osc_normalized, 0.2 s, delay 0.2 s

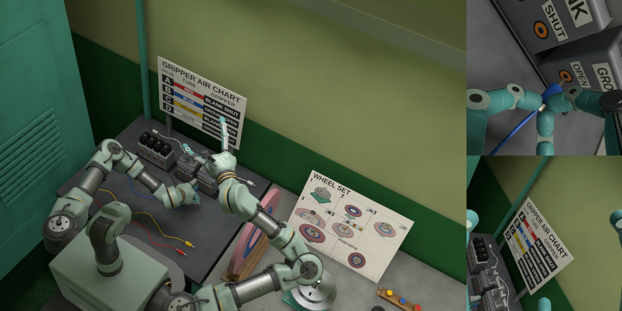R 485 -19 590, 66 75 -7, 75 -65 13, 142, tips 0 -82 147, 71 41 147, -71 41 147. L 615 117 51, 74 1 -67, 67 1 74, 8, tips 0 11 131, 11 -5 132, -11 -5 132. Base. Camera -321 -472 1637, 58 27 -77, 52 -85 9

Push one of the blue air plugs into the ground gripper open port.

[0.000, 0.000, 0.000, 0.000, 0.000, 0.000, -1.00, 0.000, 0.000, 0.000, 0.000, 0.000, 0.000, 0.000, 0.000, 0.000, 0.022, 0.001, 0.002, 0.000, 0.000, 0.000, 1.00, 0.000, 0.000, 0.000, -0.008, -0.002, -0.005, 0.000, 0.000, 0.000, 0.000, 0.000, 0.000]
